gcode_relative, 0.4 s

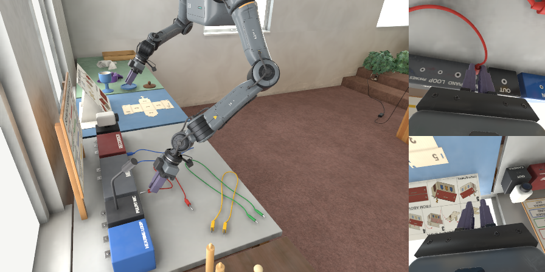R 376 -278 237, 57 6 -82, -9 100 1, 18. L 409 434 56, 55 0 -83, 0 100 0, 12. Base. Camera 534 1197 699, -34 -80 -49, -93 38 2

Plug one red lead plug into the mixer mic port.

T2 G91 G1 X7.9 Y0.1 Z-0.4 A0.0 B0.0 C0.0 S0.0
